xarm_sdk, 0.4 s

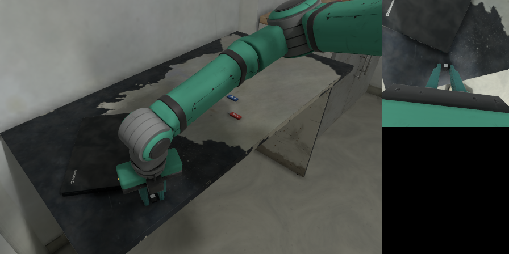R 286 492 756, 26 11 -96, 41 -91 0, 28. Camera -153 361 1329, 78 5 -62, 3 -100 -4
arm.set_servo_cartesian([285.9, 492.5, 755.8, 179.8, -16.2, 24.0])
arm.set_gripper_position(187)

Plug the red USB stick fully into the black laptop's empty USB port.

arm.set_servo_cartesian([291.8, 488.7, 782.3, 180.5, -16.6, 24.3])
